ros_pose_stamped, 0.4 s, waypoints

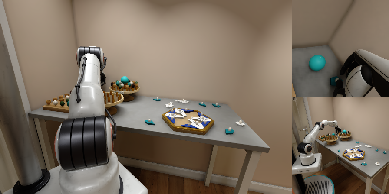R 458 765 34, 0 3 -100, 46 89 3, 7, tips 25 46 155, 25 87 157, 9 62 105, -14 58 93, -30 55 85. Base. Camera -46 -300 361, 68 66 -32, 70 -71 3
pose: {position: {x: 0.4578, y: 0.7647, z: 0.0339}, orientation: {x: -0.237, y: -0.971, z: -0.017, w: 0.002}}
gripper: {position: 0.0068}
thumb: {thumb_x: 0.0246, thumb_y: 0.0464, thumb_z: 0.1547}
index: {index_x: 0.0252, index_y: 0.0873, index_z: 0.1567}
middle: {middle_x: 0.0093, middle_y: 0.0617, middle_z: 0.1052}
ring: {ring_x: -0.0138, ring_y: 0.0576, ring_z: 0.0934}
little: {little_x: -0.0300, little_y: 0.0554, little_z: 0.0846}
base: {forward: 0.0000, left: 0.0000, turn_left: 0.000}

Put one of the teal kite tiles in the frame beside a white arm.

pose: {position: {x: 0.4599, y: 0.7637, z: 0.0157}, orientation: {x: -0.237, y: -0.971, z: -0.020, w: 0.001}}
gripper: {position: 0.0067}
thumb: {thumb_x: 0.0246, thumb_y: 0.0479, thumb_z: 0.1547}
index: {index_x: 0.0252, index_y: 0.0858, index_z: 0.1567}
middle: {middle_x: 0.0092, middle_y: 0.0613, middle_z: 0.1049}
ring: {ring_x: -0.0143, ring_y: 0.0576, ring_z: 0.0926}
little: {little_x: -0.0304, little_y: 0.0553, little_z: 0.0850}
base: {forward: -0.0002, left: 0.0000, turn_left: 0.000}
